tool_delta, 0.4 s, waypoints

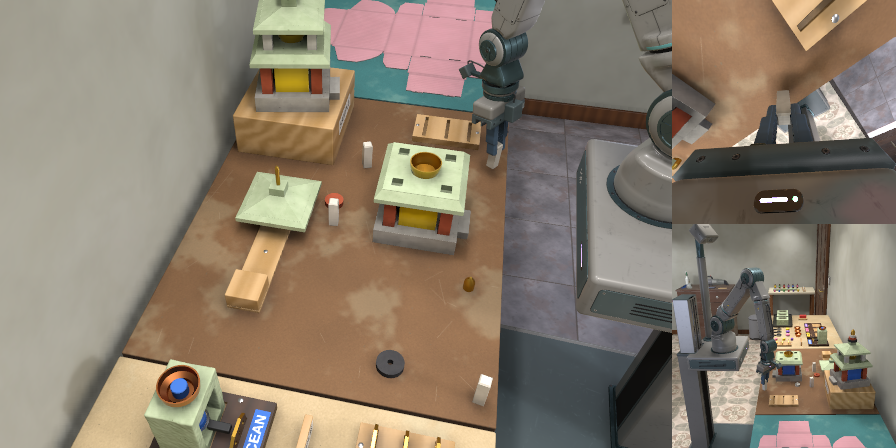R 334 808 1005, 11 99 -11, 74 0 68, 17. Base. Camera 873, 0 72 69, 100 0 0

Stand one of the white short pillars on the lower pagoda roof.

R484474407499500493493 B500500500
